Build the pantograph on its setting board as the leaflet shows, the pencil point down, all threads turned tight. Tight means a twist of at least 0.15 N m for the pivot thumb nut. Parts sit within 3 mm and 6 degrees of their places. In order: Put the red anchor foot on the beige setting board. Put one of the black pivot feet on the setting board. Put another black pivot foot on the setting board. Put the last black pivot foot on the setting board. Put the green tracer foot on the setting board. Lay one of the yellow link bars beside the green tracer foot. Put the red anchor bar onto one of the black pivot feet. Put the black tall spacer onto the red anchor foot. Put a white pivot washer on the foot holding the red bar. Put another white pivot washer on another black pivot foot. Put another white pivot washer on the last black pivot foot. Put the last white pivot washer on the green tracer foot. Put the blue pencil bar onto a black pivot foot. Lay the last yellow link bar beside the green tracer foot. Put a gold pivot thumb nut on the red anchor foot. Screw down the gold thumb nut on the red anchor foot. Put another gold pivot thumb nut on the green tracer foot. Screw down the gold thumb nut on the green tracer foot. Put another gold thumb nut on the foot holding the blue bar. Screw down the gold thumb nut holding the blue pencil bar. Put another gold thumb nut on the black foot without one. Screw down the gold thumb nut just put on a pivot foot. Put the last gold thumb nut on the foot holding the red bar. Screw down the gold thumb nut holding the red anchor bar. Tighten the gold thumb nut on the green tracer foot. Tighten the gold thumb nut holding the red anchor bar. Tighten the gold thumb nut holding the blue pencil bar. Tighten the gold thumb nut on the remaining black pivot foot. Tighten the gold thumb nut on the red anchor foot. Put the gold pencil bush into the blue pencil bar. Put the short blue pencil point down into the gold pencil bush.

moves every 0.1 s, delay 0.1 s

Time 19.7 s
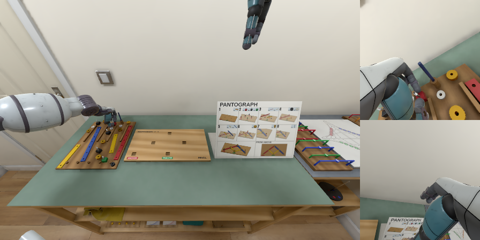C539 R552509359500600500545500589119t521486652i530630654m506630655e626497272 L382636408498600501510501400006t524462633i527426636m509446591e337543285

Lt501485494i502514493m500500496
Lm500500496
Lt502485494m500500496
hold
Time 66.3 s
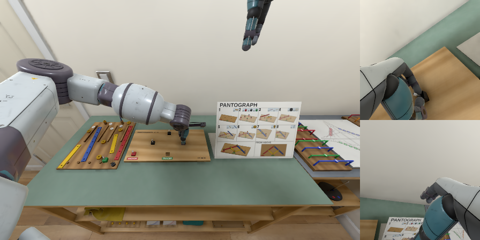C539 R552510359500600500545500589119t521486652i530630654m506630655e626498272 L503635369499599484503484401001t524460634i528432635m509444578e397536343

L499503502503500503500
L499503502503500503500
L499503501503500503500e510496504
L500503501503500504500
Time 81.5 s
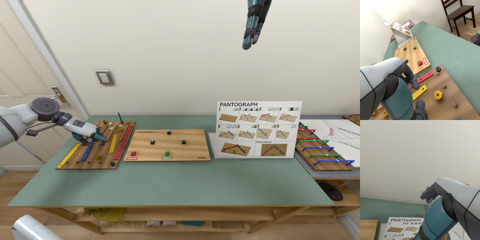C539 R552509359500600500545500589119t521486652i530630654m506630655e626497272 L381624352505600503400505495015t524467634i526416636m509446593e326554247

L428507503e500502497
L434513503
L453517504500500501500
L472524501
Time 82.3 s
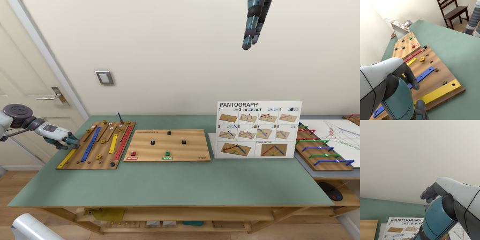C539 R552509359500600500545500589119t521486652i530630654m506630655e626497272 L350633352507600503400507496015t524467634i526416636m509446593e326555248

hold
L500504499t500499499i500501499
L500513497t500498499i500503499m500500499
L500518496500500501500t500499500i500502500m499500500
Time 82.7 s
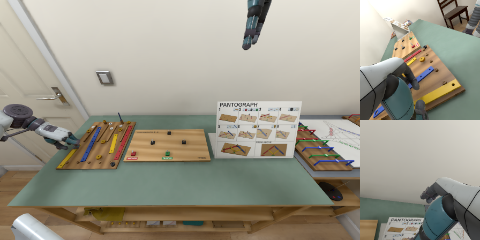C539 R552509359500600500545500589119t521486652i530630654m506630655e626497272 L350634352506600503400506496015t524466633i526417635m509446593e326555248

L499516497t500499500i500501500e500502500
L500510499t500496499i500504499m500500498e501505500
L500505500t500501500i500501500m501500500e500502501
Lt500498499i500503499m500500499e500499501
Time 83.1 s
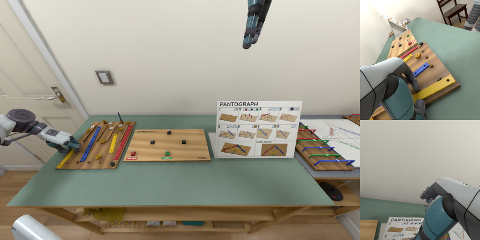C539 R552509359500600500545500589119t521486652i530630654m506630655e626497272 L350640351506600503400506496011t524464633i526420635m508446592e327556249

Lt500501501i500499501m500500501
hold
Lt500500501i500501501
Lt500497500i500505500
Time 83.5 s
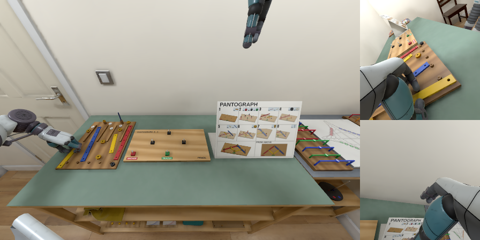C539 R552509359500600500545500589119t521486652i530630654m506630655e626497272 L350640351505600503400506496010t524464633i526420635m508446592e326555249

Lt500496500
Lt500496500i501505500
Lt500500501i500502500
Lt500500499i500503498
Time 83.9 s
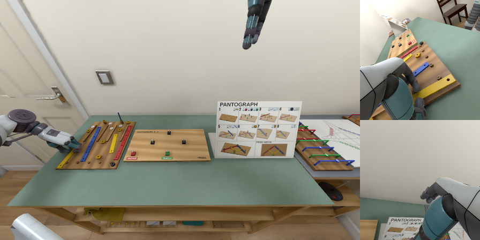C539 R552509359500600500545500589119t521486652i530630654m506630655e626497272 L350639351505600503400506496006t524461633i526424636m509446592e326555249

Lt501498499i501503498m500500497
Lt501497498i501504498m500500496
hold
Lm500500496
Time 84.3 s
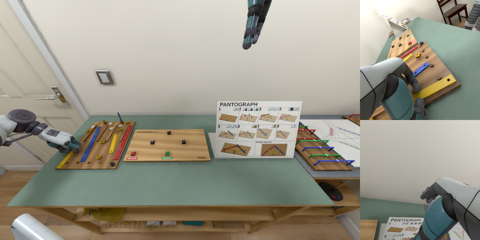C539 R552509359500600500545500589119t521486652i530630654m506630655e626497272 L350640351505600503400506496006t524462633i527425635m509446589e326555248

Lt500496499i500504499
Li500505498m500500497
Lt501495499m500500497
Lt501494498i501506497m500500497
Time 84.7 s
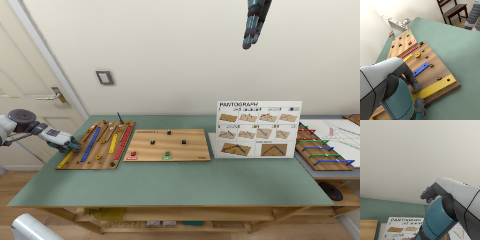C539 R552509359500600500545500589119t521486652i530630654m506630655e626497272 L350640351506600503400506496006t524462633i527425635m509446586e326555249

Lt501493498i501507497m500500497
Lm500499497
hold
L500498500m500499497
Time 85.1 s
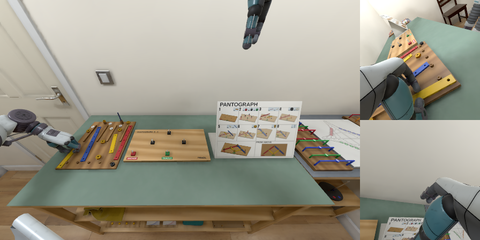C539 R552509359500600500545500589119t521486652i530630654m506630655e626497272 L350640351505600503400506496006t524462633i526425636m509445582e326555249

L500488500
L502474500
L508459500500501500500
L519452501500503500500e499498496
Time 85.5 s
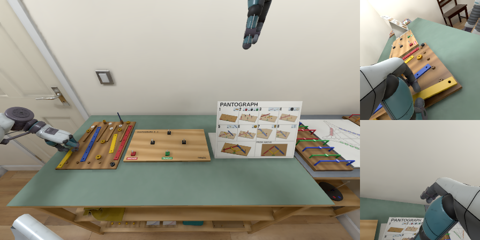C539 R552509359500600500545500589119t521486652i530630654m506630655e626497272 L350633351505600503400506496007t524462634i527425635m509445579e326554246

L536456502499506500500e500497502
L552466503499509500500e501496511
L566478506500511500500e502492520
L571491505500512500500e503491526
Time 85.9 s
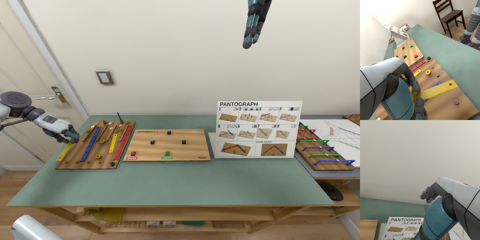C539 R552508359500600500545500589119t521486652i530630654m506630655e626497272 L366617352505600502400505505007t524462634i527425635m509445579e326553250

L574498505499512500500e505492533
L574500504499512500500
L575500505500512499500
L575500504500512499500
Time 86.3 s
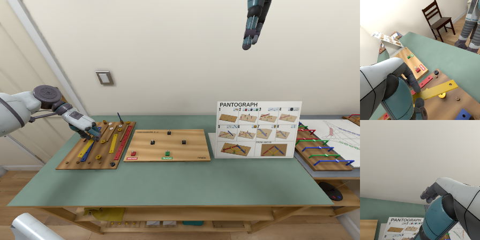C539 R552509359500600500545500589119t521486652i530630654m506630655e626497272 L395615354504600501402504521007t524462634i527425635m509445579e329548264

L575500505500512499500
L575500505500512499500
L575501505500512499500
L575501505501512500500e530482560
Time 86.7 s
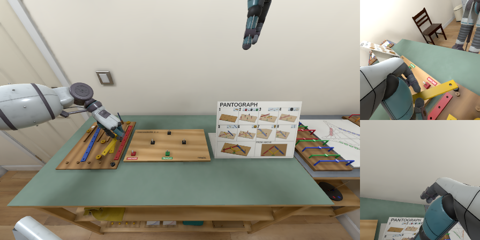C539 R552509359500600500545500589119t521486652i530630654m506630655e626497272 L425615356504600500407504537007t524462634i527425635m509445579e337541286

L575500505501512500500e536479561
L575500505501512499500e542479561
L575500505500513499500t501492496m500500499e548482561
L575501505500513499500e553485559
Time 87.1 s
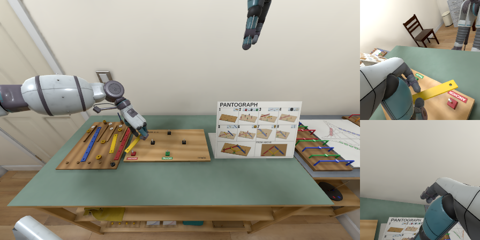C539 R552509359500600500545500589119t521486652i530630654m506630655e626497272 L455616358504600500415503552007t524462634i527425635m509445579e353533310

L574502506500512500500e557489556
L572504505501511500500e558491550
L569509505501511499500e559496545
L561513504501510499500e556501538
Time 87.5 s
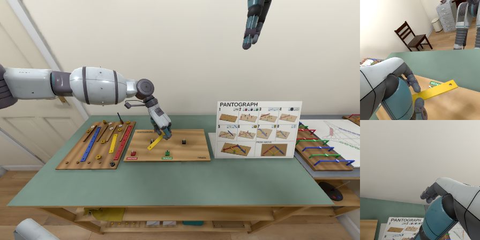C539 R552509359500600499545500589119t521486652i530630654m506630655e626497272 L484616360503600499425503566007t524462633i527425636m509445578e376529331

L541520503500507499500e541507526
L521522502e523509514
L506515502
hold
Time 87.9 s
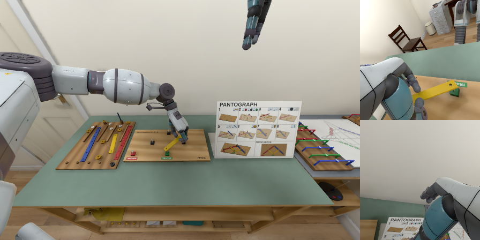C539 R552509359500600500545500589119t521486652i530630654m506630655e626497272 L498624361503600499430503572007t524462633i527425636m509445578e388532339

L499500499
L500500499
hold
hold
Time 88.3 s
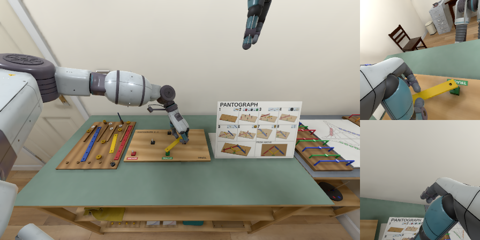C539 R552509359500600500545500589119t521486652i530630654m506630655e626497272 L499624362504600499430504572007t524462633i527425636m509445578e388532339

L500501500499500503500
L500501500497500506500
L501501500496500507500
L501502501496500507500
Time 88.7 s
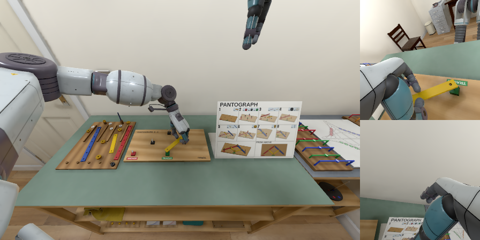C539 R552509359500600500545500589119t521486652i530630654m506630655e626497272 L499625361499600497430502571007t524462633i527425636m509445578e392531340

L501502500496500507500
L501502500496500507500
L501503500496500506500
L500505500497500505500
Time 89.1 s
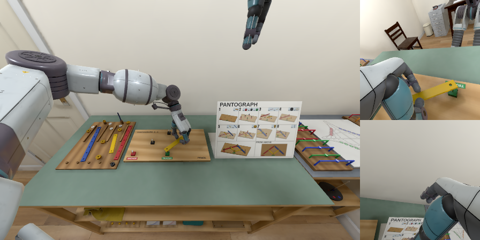C539 R552509359500600500545500589119t521486652i530630654m506630655e626497272 L499626361490599491430500571007t524462633i527425636m509445578e398531343

L500506500
L500506500
L500504500
L500502500
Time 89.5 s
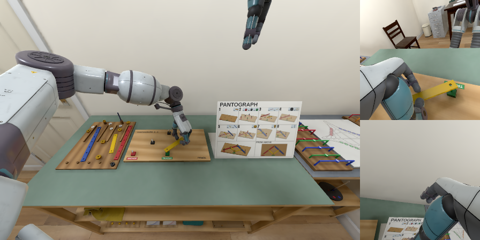C539 R552509359500600500545500589119t521486652i530630654m506630655e626497272 L498628361487598489430499571007t524462633i527425636m509445578e399532344

hold
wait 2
L500499500
hold
L500500500e501497500
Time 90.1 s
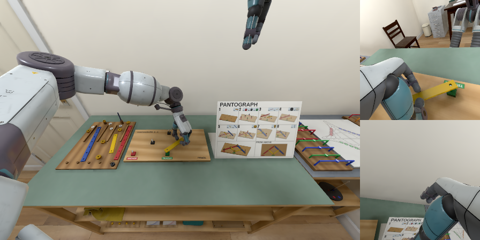C539 R552509359500600500545500589119t521486652i530630654m506630655e626497272 L498628361487599489430499571007t524462633i527425636m509445578e399532344

L500503500499500501500e503498501
L500504500e505499502
L500506500499500502500
L501503501499500502500
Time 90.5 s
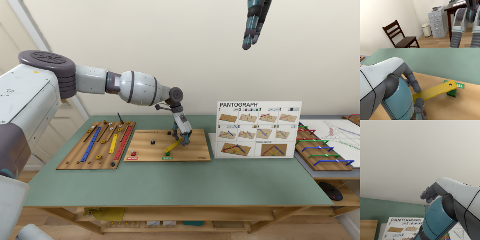C539 R552509359500600500545500589119t521486652i530630654m506630655e626497272 L498629361486598488430499571007t524462633i527425636m509445578e401531344

L501503500
L500501500500500501500
L500500500
hold
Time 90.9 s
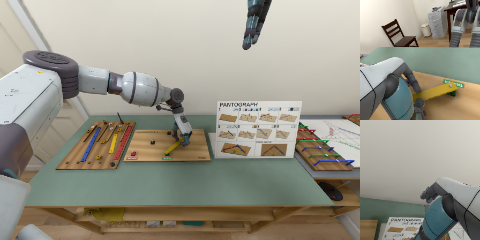C539 R552509359500600500545500589119t521486652i530630654m506630655e626497272 L498630361484598487430498571007t524462633i527425636m509445578e402531345

hold
L500506500497500501500
L500512500495499501500
L500515500495499501500
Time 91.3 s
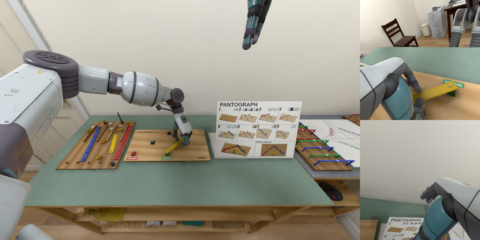C539 R552509359500600500545500589119t521486652i530630654m506630655e626497272 L498631361483597485430499571007t524462633i527425636m509445578e403534346

L500511501
L500506500
L500502500500500500500
hold
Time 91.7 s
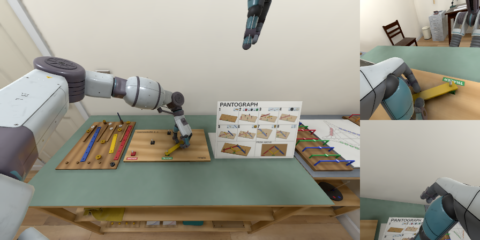C539 R552509359500600500545500589119t521486652i530630654m506630655e626497272 L498635361483597482429501571007t524462633i527425636m509445578e404536346

hold
hold
Lt501496498i501503499
L500500500500499500500t499500500i500501500
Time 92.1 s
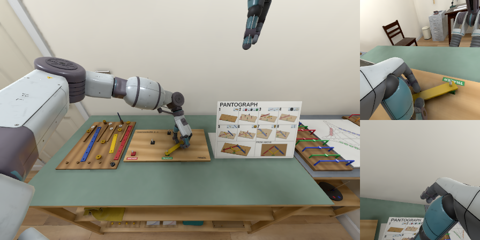C539 R552509359500600500545500589119t521486652i530630654m506630655e626497272 L498635361483597482429501571007t524462633i527425636m509445578e404536346

Lt500501500i500499500
L500499500500500500500
Lt500502500i500498500
L499498500500500500500t500504500i499495500m500501505
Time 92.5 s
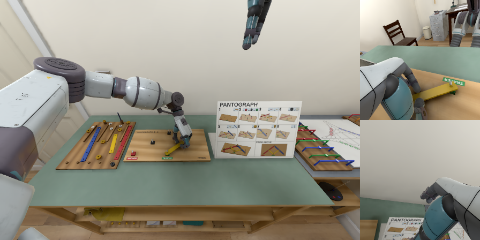C539 R552509359500600500545500589119t521486652i530630654m506630655e626497272 L499635361483597482429501571008t524462633i527424636m509445578e404536346

L495489500500499500500t500503500m500500507e493492497
L488478501500497499500t500501500m500499509e483486493
L470474503502491498500m500500508e459485482
L450480504503486496500m500500506e436492469
